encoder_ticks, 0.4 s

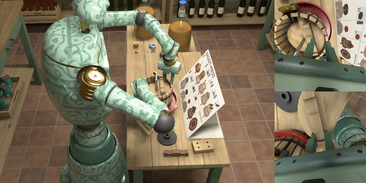R joints 80 38 -110 136 -149 95 142, 268 -130 125, 0 1 -100, -92 -39 -1, 22. L joints 86 16 -90 93 114 -106 -14, 452 22 208, 0 0 -100, 82 -57 0, 30. Torso joints 363. Base. Camera 69 -1198 1366, 12 70 -70, 98 -18 -1
2953,2479,801,3594,349,3124,3662,22,3031,2226,1022,3107,3349,840,1892,30,363,0,0,2048

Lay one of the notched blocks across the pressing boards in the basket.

3153,2440,829,3607,578,3103,3237,0,2943,2413,1103,3181,3309,797,1374,38,363,0,0,2048
